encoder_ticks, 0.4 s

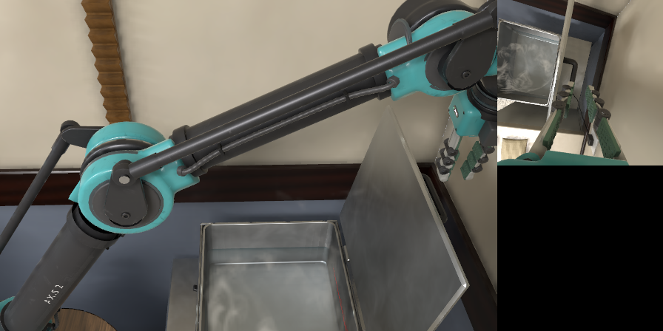R joints -6 36 66 14 85 94, 943 91 593, 6 24 -97, 100 0 6, 25. Camera 597 -487 1107, 3 76 -65, 100 -4 1
1985,2453,2800,2205,3019,3121,25

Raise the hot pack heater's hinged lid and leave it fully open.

1955,2261,2843,2131,2865,3132,65
